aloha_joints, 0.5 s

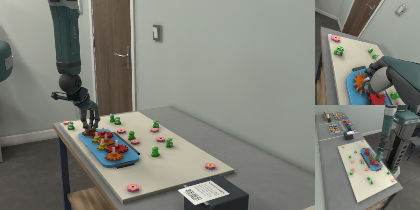R joints -44 68 112 -37 2, 393 346 51, -2 2 -100, 74 67 0, 11, tips 15 34 124, 24 60 125, 6 59 125. Torso joints 857. Base. Camera 212 -945 503, 32 91 -27, 94 -34 0
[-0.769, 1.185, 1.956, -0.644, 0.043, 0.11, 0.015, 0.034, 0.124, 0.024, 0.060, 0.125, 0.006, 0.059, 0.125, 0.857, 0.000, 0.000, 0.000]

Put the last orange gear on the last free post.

[-0.769, 1.178, 1.962, -0.643, 0.042, 0.17, 0.015, 0.030, 0.125, 0.024, 0.063, 0.126, 0.006, 0.063, 0.125, 0.857, 0.000, 0.000, 0.000]
